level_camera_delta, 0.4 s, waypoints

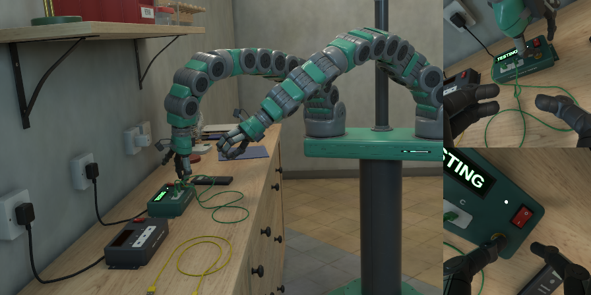R -162 414 1448, -12 98 15, -49 -19 85, 68, tips 0 -21 145, 12 103 128, -12 25 147. L -21 335 1373, -78 62 -7, 30 47 83, 40, tips 0 29 130, 12 -28 131, -12 -28 131. Camera 1279, -2 22 98, 100 8 0

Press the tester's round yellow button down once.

R501502501501500501515t500485503i500500500m500500500 L500500500500500500500t500499500i500500500m500500500
